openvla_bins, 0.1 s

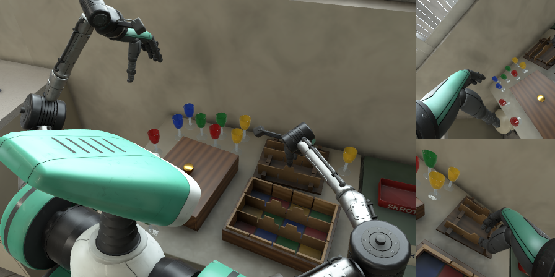R 251 63 1076, 5 71 70, 36 -67 65, 18, tips 15 30 124, 23 63 125, 6 63 125, -10 41 65, -21 39 59. L -170 -191 955, 3 74 67, -52 58 -62, 96, tips 15 12 123, 21 -106 124, 4 -106 125, -13 -107 122, -28 -104 102. Base. Camera 880, -4 -75 -66

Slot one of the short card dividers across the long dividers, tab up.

128 128 129 128 128 128 47 128 128 128 128 128 128 128 128 128 128 127 129 128 128 128 128 128 128 128 128 128 255 128 128 128 128 128 128 128 128 128 128 128 128 128 128 128 128 128 128
